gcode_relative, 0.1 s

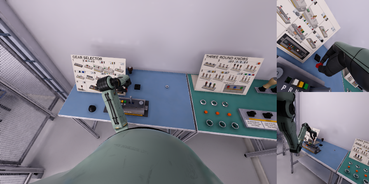R 584 151 996, 7 -27 -96, 99 -11 10, 2, tips 19 40 148, 22 67 150, 8 54 76, -13 51 67. Base. Camera 103 8 1647, 58 6 -82, 11 -99 0

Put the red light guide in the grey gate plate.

G91 G1 X-15.2 Y16.5 Z-3.2 A0.0 B-0.1 C0.9 S0.0
